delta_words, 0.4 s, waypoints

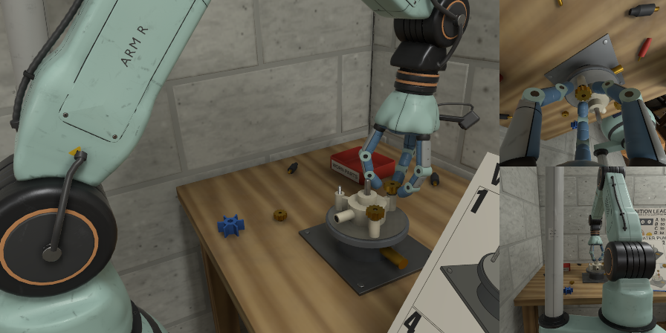R 207 311 560, -17 98 -8, -61 -17 -78, 33, tips 0 -25 147, 21 13 146, -21 12 146. Base. Camera 421, -4 42 91, 100 9 0

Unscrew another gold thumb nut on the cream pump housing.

R left 1 down 2 tipnear 1 cw 6 close 6t500505500i496497500m504498500 B500500500
